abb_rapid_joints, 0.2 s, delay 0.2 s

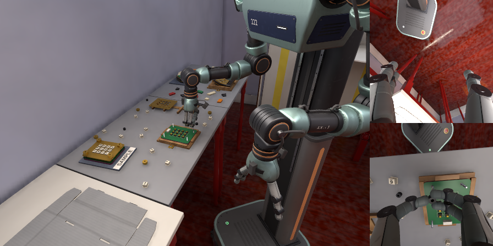R joints -22 3 114 3 -92 -46, 295 -248 61, 0 0 -100, 68 73 0, 2, tips 0 -13 129, 12 6 130, -12 7 130. L joints -28 4 128 4 -100 -75, 262 251 115, 0 0 -100, -21 98 0, 126, tips 0 75 145, 12 -74 147, -12 -74 147. Torso joints 924. Base. Camera 546 602 621, -21 -82 -53, -96 28 -6
T_ROB_R: MoveAbsJ [-21.7,2.9,113.6,2.7,-91.9,-45.9], vmax, fine, tool0;
T_ROB_R: g_MoveTo 2.1;
T_ROB_R: Set_thumb [0.0,-12.5,129.1];
T_ROB_R: Set_index [11.5,6.0,130.3];
T_ROB_R: Set_middle [-11.5,7.4,130.5];
T_ROB_L: MoveAbsJ [-28.0,4.5,127.6,3.9,-99.5,-75.0], vmax, fine, tool0;
T_ROB_L: g_MoveTo 126.1;
T_ROB_L: Set_thumb [0.0,75.1,145.4];
T_ROB_L: Set_index [11.5,-74.1,146.5];
T_ROB_L: Set_middle [-11.5,-74.1,146.5];
Set_torso [924.0];
Set_base [0.0,0.0,0.0];

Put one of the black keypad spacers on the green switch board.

T_ROB_R: MoveAbsJ [-22.2,0.8,111.7,0.7,-89.5,-48.0], vmax, fine, tool0;
T_ROB_R: g_MoveTo 0.0;
T_ROB_R: Set_thumb [0.0,-9.9,128.3];
T_ROB_R: Set_index [11.5,4.4,129.3];
T_ROB_R: Set_middle [-11.5,3.4,128.4];
T_ROB_L: MoveAbsJ [-28.1,4.6,127.6,4.0,-99.5,-74.9], vmax, fine, tool0;
Set_base [0.0,0.2,0.0];
